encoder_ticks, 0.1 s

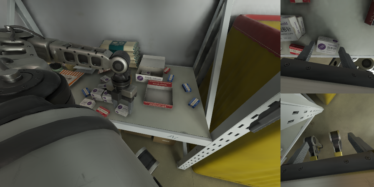R joints 110 33 -83 117 -67 98 -94, 330 -87 728, 0 0 -100, 0 -100 0, 110. L joints 82 94 -95 139 88 -84 66, 232 317 542, -14 -6 -99, 36 -93 0, 67. Torso joints 46. Base. Head 47 46. Camera 95 59 921, 48 51 -72, 73 -69 0
3297,2428,1102,3380,1285,3161,982,110,2977,3112,963,3631,3050,1092,2803,67,46,0,0,2048,2579,2569

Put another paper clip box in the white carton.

3297,2428,1102,3380,1285,3161,982,110,2971,3111,958,3630,3040,1100,2804,67,46,0,0,2048,2578,2569
